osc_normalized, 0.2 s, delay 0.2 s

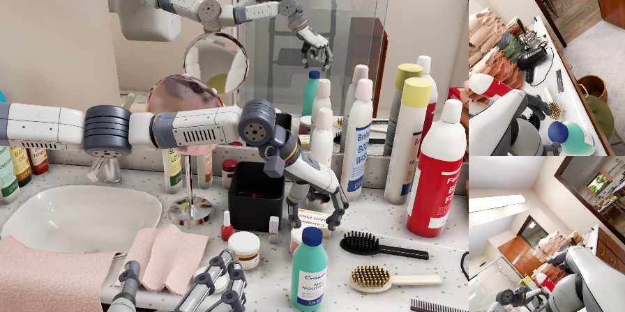R 521 -57 384, 4 100 3, 97 -4 25, 94, tips 15 -7 125, 21 101 126, 4 104 125, -12 105 122, -28 103 103. L 669 294 198, 0 1 -100, -98 -18 0, 45, tips 16 -18 124, 24 -79 125, 6 -79 125, -10 -40 65, -21 -39 59. Camera 634 -405 716, -13 86 -49, 99 15 0

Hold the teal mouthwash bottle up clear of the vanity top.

[-0.008, 0.111, -0.096, -0.051, 0.014, 0.024, -1.00, 0.000, 0.000, 0.000, 0.000, 0.000, 0.000, 0.000, 0.000, 0.000, 0.000, 0.000, 0.000, 0.000, 0.000, 0.000, 0.000, 0.001, -0.051, 0.000, 0.000, 0.000, 0.27, 0.003, -0.009, 0.001, 0.000, 0.019, 0.000, 0.000, 0.017, 0.001, 0.000, 0.000, 0.000, 0.000, 0.000, 0.000]
